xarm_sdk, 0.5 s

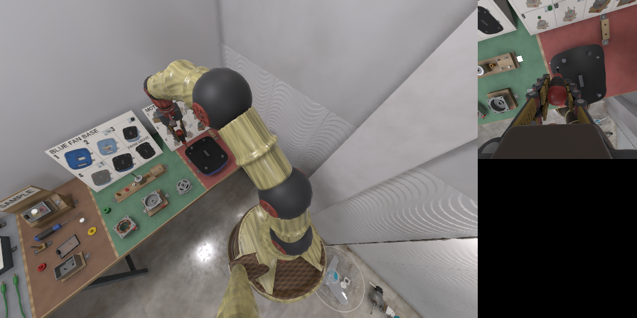R 623 291 1053, 0 0 -100, 17 -98 0, 28. Camera 43 174 1704, 47 -16 -87, -32 -95 0
arm.set_servo_cartesian([622.8, 290.8, 1052.6, 179.9, -0.2, 10.1])
arm.set_gripper_position(179)

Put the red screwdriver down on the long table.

arm.set_servo_cartesian([650.9, 216.3, 1072.6, 180.0, -0.1, 8.6])
arm.set_gripper_position(0)
